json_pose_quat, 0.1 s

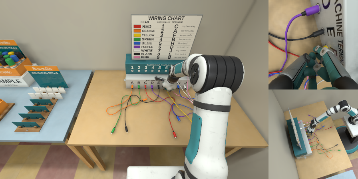R 697 -59 881, 33 0 -94, 29 -95 10, 19, tips 0 24 108, 14 -6 150, 8 15 150, 4 -10 125, 23 9 79. Base. Head 0 45. Camera 24 187 1557, 71 0 -71, 0 -100 0
{"arm": {"position": [0.697, -0.059, 0.881], "rotation": [0.026, 0.974, 0.151, 0.166], "gripper": 0.019, "thumb": [0.000, 0.024, 0.108], "index": [0.014, -0.006, 0.150], "middle": [0.008, 0.015, 0.150], "ring": [0.004, -0.010, 0.125], "little": [0.023, 0.009, 0.079]}, "base": [0.000, 0.000, 0.000], "head": [0.001, 0.785]}

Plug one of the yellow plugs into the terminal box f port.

{"arm": {"position": [0.693, -0.059, 0.886], "gripper": 0.026, "thumb": [0.000, 0.028, 0.100], "index": [0.009, -0.005, 0.149], "middle": [0.008, 0.012, 0.149], "ring": [0.011, -0.016, 0.114], "little": [0.020, 0.007, 0.092]}}
